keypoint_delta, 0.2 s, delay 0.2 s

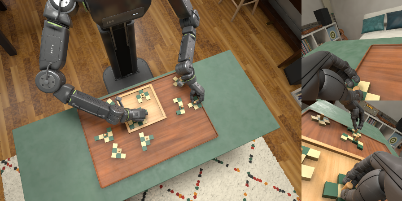R -26 968 272, 10 97 23, 99 -11 2, 8, tips 13 28 105, 20 48 106, 5 48 105, -8 35 51, -18 34 46. L 272 965 339, -2 87 -50, -91 19 37, 12, tips 13 -26 104, 20 -50 106, 5 -51 106, -8 -33 56, -18 -33 50. Base. Camera 1008, 3 94 33, 100 -3 0

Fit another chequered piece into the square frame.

R480474489495500507522497498t500492500i500510500m500509500r500500502l500500501 L500512500507498497491501504t500497499i500505499m500503499r500500500l499500499 B500500500
